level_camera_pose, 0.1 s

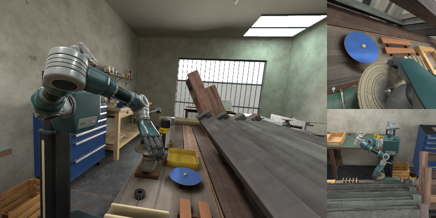R -38 254 602, -3 100 -1, 63 1 -78, 96, tips 15 -20 118, 21 118 117, 4 116 118, -13 114 118, -28 111 98. Base. Camera 354, 1 11 99, 100 -7 0
R490563401497600499563501422096t500500500i500500500m500500500r500500500l500500500 B500500500

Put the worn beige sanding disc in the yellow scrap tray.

Rt500509503i499493503m500497502r500498501l500499501
